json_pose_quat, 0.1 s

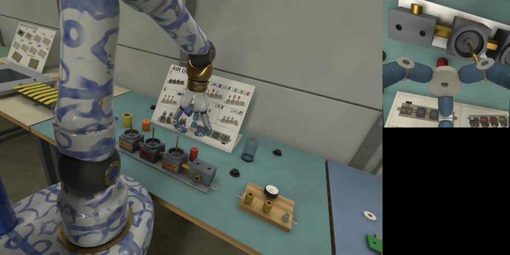R 395 -54 161, 2 -1 -100, 26 97 0, 32, tips 0 -25 132, 20 11 131, -21 11 131. Base. Camera -152 -301 510, 80 36 -48, 47 -87 13
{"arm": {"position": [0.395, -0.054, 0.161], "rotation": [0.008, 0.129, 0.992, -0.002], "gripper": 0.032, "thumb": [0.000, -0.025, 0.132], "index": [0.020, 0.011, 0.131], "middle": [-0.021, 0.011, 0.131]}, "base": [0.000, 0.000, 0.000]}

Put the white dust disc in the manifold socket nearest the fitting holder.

{"arm": {"position": [0.379, -0.025, 0.154], "rotation": [0.001, 0.129, 0.992, 0.003], "gripper": 0.017, "thumb": [0.000, -0.021, 0.130], "index": [0.015, 0.009, 0.129], "middle": [-0.014, 0.007, 0.128]}}
